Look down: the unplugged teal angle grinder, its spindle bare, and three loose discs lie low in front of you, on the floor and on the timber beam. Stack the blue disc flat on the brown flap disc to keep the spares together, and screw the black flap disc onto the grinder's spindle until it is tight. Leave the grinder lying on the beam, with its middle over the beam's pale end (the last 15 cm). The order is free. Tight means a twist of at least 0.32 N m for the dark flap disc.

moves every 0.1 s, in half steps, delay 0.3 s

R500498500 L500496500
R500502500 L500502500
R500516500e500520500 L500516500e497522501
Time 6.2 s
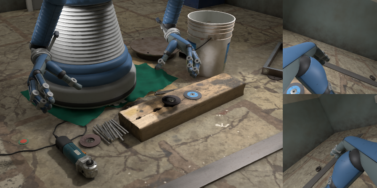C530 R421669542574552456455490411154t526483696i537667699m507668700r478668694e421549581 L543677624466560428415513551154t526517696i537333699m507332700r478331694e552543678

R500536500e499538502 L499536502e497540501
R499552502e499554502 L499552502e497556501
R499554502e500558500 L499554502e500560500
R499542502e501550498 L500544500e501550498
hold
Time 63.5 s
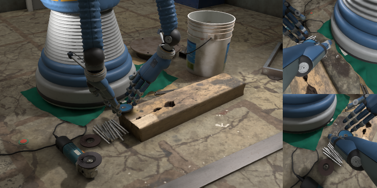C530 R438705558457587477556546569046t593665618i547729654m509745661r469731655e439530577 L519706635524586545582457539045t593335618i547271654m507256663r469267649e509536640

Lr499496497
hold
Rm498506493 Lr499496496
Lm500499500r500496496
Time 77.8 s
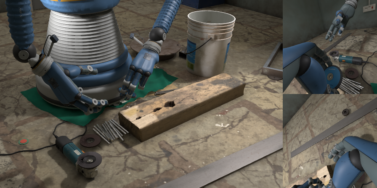C530 R455663546568536563526569432116t527504698i541645700m511646699r482565606e391515546 L486692594458589482508524597093t527485698i542366700m511366700r482432591e555574715

R531490559514504490500 L528452503485484550500e497500489
R529492558514504490500 L527452503485484550500e487510494
R532490557514506490500 L524454504486484548500e480518496
R532490557514506490500 L524454504486484548500e473526497
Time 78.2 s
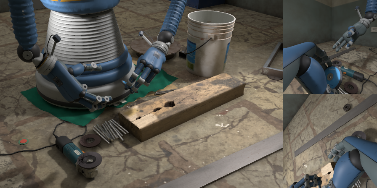C530 R460662554572528564528572437116t527504698i541645700m511646699r482565606e391517546 L490682594437571468489533594093t527485698i542366700m511366700r482432591e558570713

R529490558514506490500 L525454502485484550500e467532497
R531492559514504490500 L523456501485484550500e461536497
R531492559514504490500 L520456503484484549500e454540497
R532490557515504488500 L518456502484484549500e448542497
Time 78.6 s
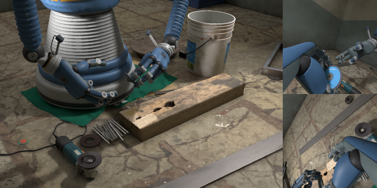C530 R464661561575521563529575440116t527504698i541645700m511646699r482565606e391520547 L493676593426553459475535590093t527485698i542366700m511366700r482432591e555573714

R531490559514504490500 L518456502484482549500
R529492558514506490500 L518456502484482549500
R532490557514506490500 L515458501484484547500
R530492556514506490500 L513464500487486540500
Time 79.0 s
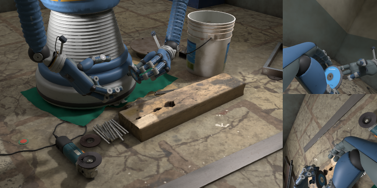C530 R469660570577512563532577445116t527504698i541645700m511646699r482565606e392524548 L496668593419530449459533585093t527485698i542366700m511366700r482432591e549579714

R525494551511504491500 L508470501489490532500
R520494536509502492500 L506480500493492521500
L502488501
R505496510503500499500
